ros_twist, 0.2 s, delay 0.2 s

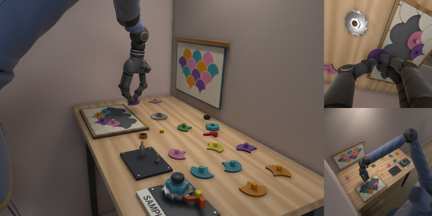R 666 105 90, -8 12 -99, -98 -19 5, 5, tips 0 -15 176, 15 14 178, -15 12 177. Base. Camera 224 -878 395, 49 81 -32, 86 -51 2

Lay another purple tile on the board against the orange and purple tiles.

twist: {linear: {x: -0.184, y: -0.002, z: -0.016}, angular: {x: 0.01, y: -0.04, z: 1.29}}
gripper: {position: 0.000}
thumb: {thumb_x: 0.000, thumb_y: 0.000, thumb_z: 0.000}
index: {index_x: 0.000, index_y: 0.000, index_z: 0.000}
middle: {middle_x: 0.000, middle_y: 0.000, middle_z: 0.000}
cmd_vel: {linear: {x: 0.000, y: 0.000}, angular: {z: 0.00}}
